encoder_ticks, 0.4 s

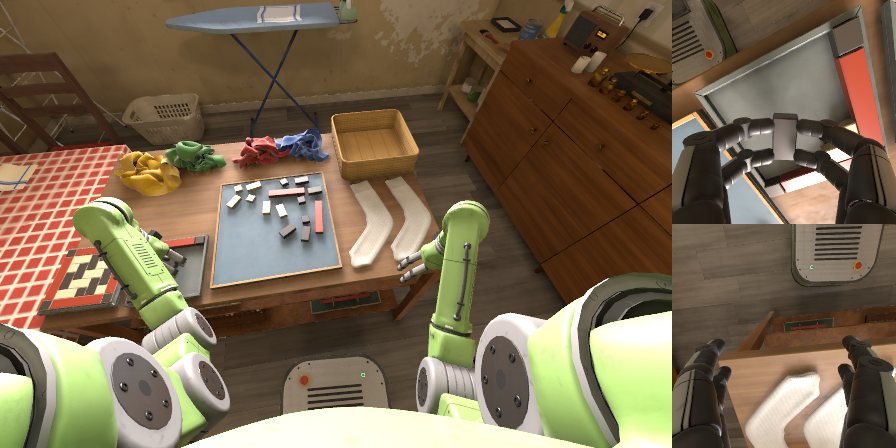R joints 18 -39 64 89 65 -154 -42, 359 -285 71, 0 0 -100, 0 100 0, 126, tips 18 -74 147, 18 74 147, -18 74 147, -18 -74 147. L joints 36 6 31 77 117 151 -31, 437 459 52, 0 0 -100, 37 93 0, 20, tips 18 19 130, 18 -17 131, -18 -18 131, -18 18 131. Torso joints 688. Base. Camera 103 -4 741, 55 -4 -84, -8 -100 0
2247,1606,2781,3066,2788,298,1565,126,18,-74,147,18,74,147,-18,74,147,-18,-74,147,2460,2119,2396,2924,3382,3766,1700,20,18,19,130,18,-17,131,-18,-18,131,-18,18,131,688,0,0,2048

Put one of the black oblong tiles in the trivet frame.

2247,1606,2781,3066,2788,298,1565,126,18,-74,147,18,74,147,-18,74,147,-18,-74,147,2521,2217,2316,2889,3415,3722,1876,6,18,15,128,18,-9,127,-18,-8,126,-18,8,126,688,0,0,2048
